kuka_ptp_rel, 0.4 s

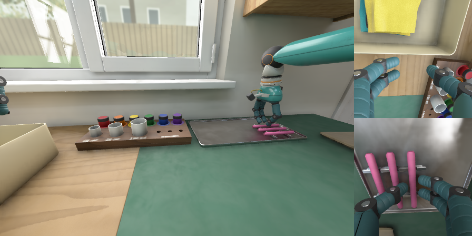R joints 71 61 -61 58 76 -87 16, 559 -467 40, -1 -17 -99, 100 -8 0, 15, tips 0 -16 145, 12 16 146, -12 16 146. L joints 103 81 -91 116 -85 72 56, 446 264 163, 18 -1 -98, 98 0 18, 42, tips 0 30 145, 12 -29 147, -12 -29 147. Torso joints 481. Base. Head -12 22. Camera 199 -19 234, 91 -19 -37, -21 -98 0

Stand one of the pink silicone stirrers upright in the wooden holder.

R: PTP_REL {A1 -0.49, A2 -0.47, A3 -0.05, A4 -0.50, A5 -0.24, A6 0.66, A7 -0.10}
R: GRIP(15.3)
L: GRIP(41.8)
